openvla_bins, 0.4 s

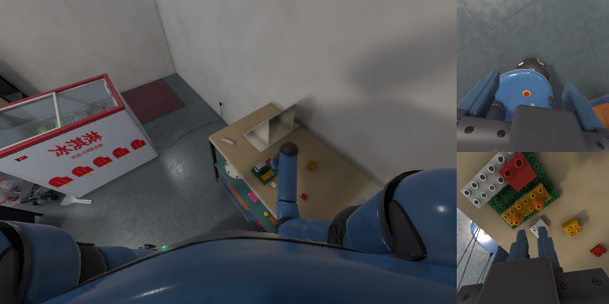R 263 114 852, 0 54 84, 98 -15 10, 18. L -460 615 889, 0 55 84, 6 -84 54, 94. Base. Camera 1732, 0 -54 -84

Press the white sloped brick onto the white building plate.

134 166 140 129 83 59 48 128 128 128 128 128 128 255 128 128 128
